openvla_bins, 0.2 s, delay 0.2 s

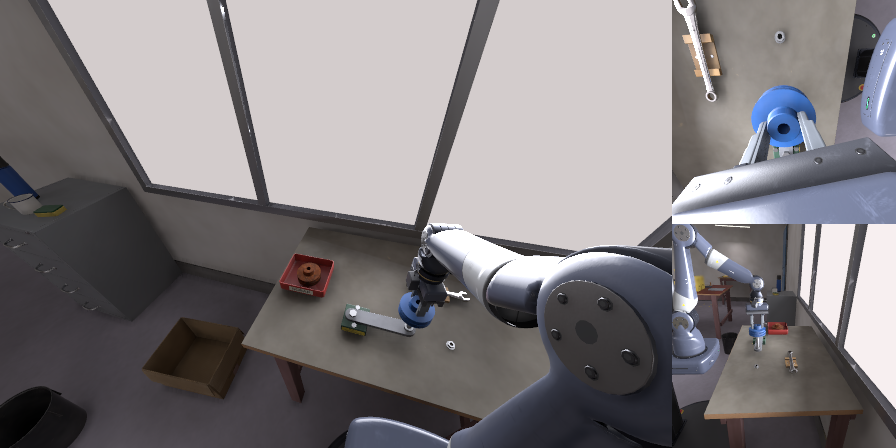R 217 210 592, 0 79 62, -2 62 -79, 41. Base. Camera 706, 0 -78 -62

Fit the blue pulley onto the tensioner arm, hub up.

129 128 128 128 128 128 3 128 128 128
